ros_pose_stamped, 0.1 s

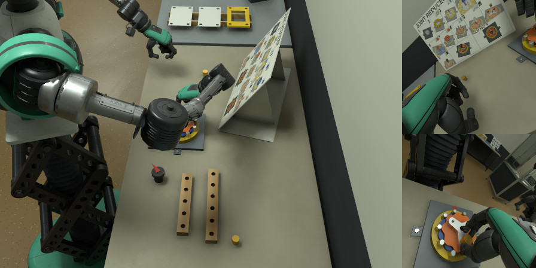R 408 -45 80, -2 3 -100, -69 72 3, 19, tips 15 30 124, 24 65 125, 6 62 125, -10 40 66, -21 40 59. L 396 258 100, 1 0 -100, -94 34 -1, 11, tips 17 -28 106, 17 -66 108, 6 -44 74, -10 -40 66, -21 -39 59. Base. Camera 141 -1041 1051, 21 67 -72, 95 -30 0
right_pose: {position: {x: 0.4078, y: -0.0446, z: 0.0796}, orientation: {x: 0.374, y: -0.927, z: -0.016, w: 0.006}}
right_gripper: {position: 0.0186}
right_thumb: {thumb_x: 0.0152, thumb_y: 0.0299, thumb_z: 0.1243}
right_index: {index_x: 0.0238, index_y: 0.0646, index_z: 0.1249}
right_middle: {middle_x: 0.0062, middle_y: 0.0624, middle_z: 0.1253}
right_ring: {ring_x: -0.0095, ring_y: 0.0400, ring_z: 0.0657}
right_little: {little_x: -0.0214, little_y: 0.0396, little_z: 0.0592}
left_pose: {position: {x: 0.3962, y: 0.2580, z: 0.0997}, orientation: {x: -0.576, y: 0.818, z: -0.003, w: 0.002}}
left_gripper: {position: 0.0111}
left_thumb: {thumb_x: 0.0171, thumb_y: -0.0284, thumb_z: 0.1061}
left_index: {index_x: 0.0175, index_y: -0.0655, index_z: 0.1077}
left_middle: {middle_x: 0.0061, middle_y: -0.0435, middle_z: 0.0741}
left_ring: {ring_x: -0.0099, ring_y: -0.0403, ring_z: 0.0658}
left_little: {little_x: -0.0209, little_y: -0.0395, little_z: 0.0592}
base: {forward: 0.0000, left: 0.0000, turn_left: 0.000}

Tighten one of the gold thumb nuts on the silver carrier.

right_pose: {position: {x: 0.4077, y: -0.0448, z: 0.0798}, orientation: {x: 0.495, y: -0.869, z: -0.013, w: 0.013}}
right_gripper: {position: 0.0171}
right_thumb: {thumb_x: 0.0152, thumb_y: 0.0289, thumb_z: 0.1243}
right_index: {index_x: 0.0238, index_y: 0.0623, index_z: 0.1249}
right_middle: {middle_x: 0.0062, middle_y: 0.0611, middle_z: 0.1252}
right_ring: {ring_x: -0.0096, ring_y: 0.0400, ring_z: 0.0655}
right_little: {little_x: -0.0212, little_y: 0.0395, little_z: 0.0589}
left_pose: {position: {x: 0.3959, y: 0.2580, z: 0.0996}, orientation: {x: -0.576, y: 0.818, z: -0.003, w: 0.001}}
left_thumb: {thumb_x: 0.0180, thumb_y: -0.0283, thumb_z: 0.1063}
left_index: {index_x: 0.0175, index_y: -0.0658, index_z: 0.1075}
left_middle: {middle_x: 0.0061, middle_y: -0.0437, middle_z: 0.0736}
left_ring: {ring_x: -0.0099, ring_y: -0.0403, ring_z: 0.0656}
left_little: {little_x: -0.0211, little_y: -0.0391, little_z: 0.0592}
base: {forward: -0.0001, left: 0.0000, turn_left: 0.000}
